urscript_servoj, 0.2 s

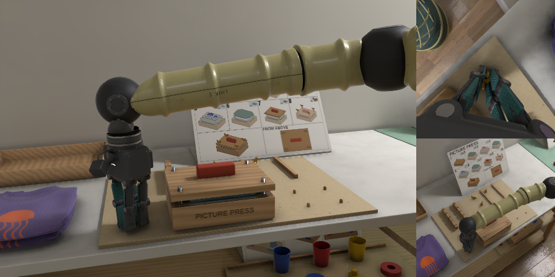R joints 88 -1 84 78 89 84 -39, 713 286 31, 0 -1 -100, 88 47 -1, 13. Torso joints 576. Base. Camera -13 318 376, 93 -25 -26, -26 -96 -4
servoj([1.5313, -0.0217, 1.4583, 1.3574, 1.5580, 1.4599, -0.6736])
rq_move(226)
set_torso([0.576])
set_base([0.000, 0.000, 0.0000])

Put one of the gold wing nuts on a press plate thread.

servoj([1.5454, -0.0138, 1.4886, 1.3679, 1.5640, 1.4909, -0.7335])
rq_move(254)
set_torso([0.578])
